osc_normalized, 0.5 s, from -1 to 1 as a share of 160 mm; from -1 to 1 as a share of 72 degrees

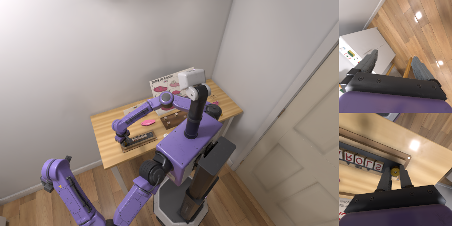R 458 161 46, 0 0 -100, -19 98 0, 25. L 358 589 285, 26 31 -91, -88 -32 -36, 94. Base. Camera -181 445 1142, 42 -50 -76, -73 -68 4

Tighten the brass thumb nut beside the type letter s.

[0.001, 0.004, -0.004, -0.003, 0.000, -0.642, 1.00, 0.000, 0.000, 0.000, 0.000, 0.000, 0.000, -1.00, 0.000, 0.000, 0.000]
